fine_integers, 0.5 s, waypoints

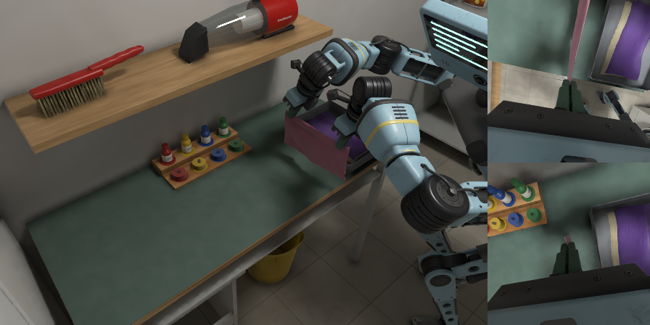R 689 -71 174, 29 -28 -92, -70 -72 0, 2. L 546 68 177, 18 -19 -97, -70 -71 0, 2. Base. Camera 709 952 881, 10 -74 -67, -99 -12 -1
68857,-7082,17448,27195,-11008,5695,228,54615,6828,17682,27900,-11482,3698,222,0,0,0

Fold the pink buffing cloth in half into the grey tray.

68928,-7116,17408,27194,-11003,5693,0,54631,6852,17668,27909,-11487,3666,0,-6451,-6058,1
